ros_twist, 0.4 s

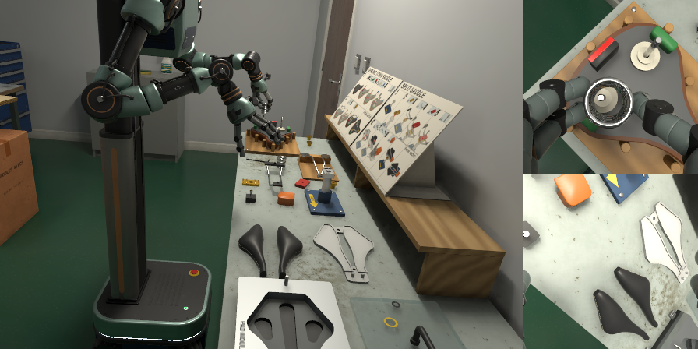R 379 -300 208, 55 -11 -83, 68 -51 52, 126, tips 0 -75 146, 12 74 147, -12 74 147. L 421 438 170, 36 33 -88, 68 -74 0, 31, tips 0 24 145, 12 -24 146, -12 -25 147. Base. Camera 334 -1387 557, 5 93 -38, 100 -2 9

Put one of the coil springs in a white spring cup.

right_twist: {linear: {x: 0.000, y: 0.000, z: 0.000}, angular: {x: 0.00, y: 0.00, z: 0.00}}
right_gripper: {position: 0.126}
right_thumb: {thumb_x: 0.000, thumb_y: 0.000, thumb_z: 0.000}
right_index: {index_x: 0.000, index_y: 0.000, index_z: 0.000}
right_middle: {middle_x: 0.000, middle_y: 0.000, middle_z: 0.000}
left_twist: {linear: {x: -0.004, y: 0.012, z: -0.118}, angular: {x: 0.01, y: -0.01, z: 0.06}}
left_gripper: {position: 0.016}
left_thumb: {thumb_x: 0.000, thumb_y: 0.000, thumb_z: 0.000}
left_index: {index_x: 0.000, index_y: 0.000, index_z: 0.000}
left_middle: {middle_x: 0.000, middle_y: 0.000, middle_z: 0.000}
cmd_vel: {linear: {x: 0.000, y: 0.000}, angular: {z: 0.000}}
